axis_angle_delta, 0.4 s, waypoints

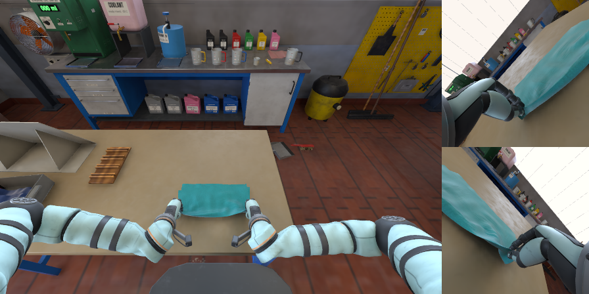R 347 -103 880, 28 0 -96, 96 0 28, 0, tips 14 39 102, 18 47 105, 3 41 102. L 348 155 880, 28 0 -96, -96 0 -28, 0, tips 11 -33 105, 18 -41 105, 4 -41 105. Base. Head 0 45. Camera 85 0 1503, 69 0 -72, 0 -100 0

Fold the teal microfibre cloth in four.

right position: -2.1 0.0 -0.8; rotation: -0.17 -0.99 0.02 1.8; thumb: 0.4 2.8 -1.9; index: -0.1 -2.5 -1.3; middle: 0.1 -0.6 -0.3
left position: -2.1 0.0 -0.9; rotation: 0.01 -1.00 -0.01 2.0; thumb: 0.6 -3.8 -2.3; index: -0.3 2.5 -1.5; middle: 0.0 1.3 -0.8
base: 0.0 0.0 0.0
